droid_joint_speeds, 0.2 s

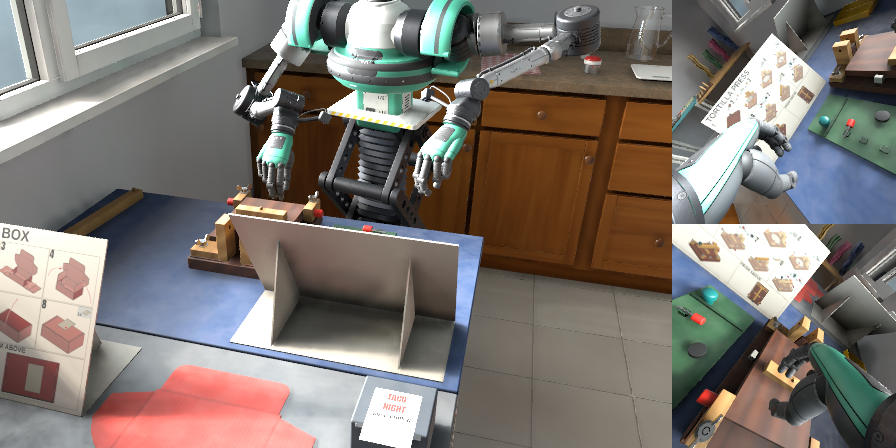R joints 26 30 -45 123 14 -84 40, 427 -53 879, 0 0 -100, 97 25 0, 40, tips 15 19 124, 23 74 125, 6 75 125, -10 40 66, -22 39 60. L joints 44 103 -53 132 69 -40 32, 398 328 968, 1 0 -100, -98 21 -1, 30, tips 15 -24 124, 24 -69 125, 6 -69 126, -10 -40 66, -22 -39 59. Torso joints 292. Base. Camera 1609 800 1542, -76 -45 -46, -51 86 0

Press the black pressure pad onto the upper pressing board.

[0.19, -0.74, -0.47, -0.41, -0.49, -0.23, 0.20, 0.58, 0.000, 0.000, 0.000, 0.000, 0.000, 0.000, 0.000, 0.000, 0.000, 0.000, 0.000, 0.000, 0.000, 0.000, 0.000, 0.00, 0.00, 0.00, 0.00, 0.00, 0.00, 0.00, 0.69, 0.000, 0.000, 0.000, 0.000, 0.000, 0.000, 0.000, 0.000, 0.000, 0.000, 0.000, 0.000, 0.000, 0.000, 0.000, 0.000, 0.000, 0.000, 0.00]
